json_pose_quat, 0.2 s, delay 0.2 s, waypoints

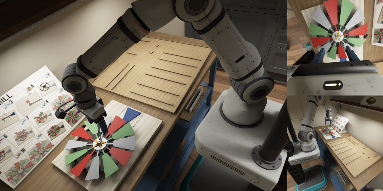R 439 412 172, 0 0 -100, 100 -6 0, 70. Base. Camera -30 615 744, 51 -50 -70, -78 -61 -13
{"arm": {"position": [0.439, 0.412, 0.172], "rotation": [0.001, -0.729, -0.685, 0.000], "gripper": 0.070}, "base": [0.000, 0.000, 0.000]}

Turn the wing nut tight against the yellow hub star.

{"done": true}
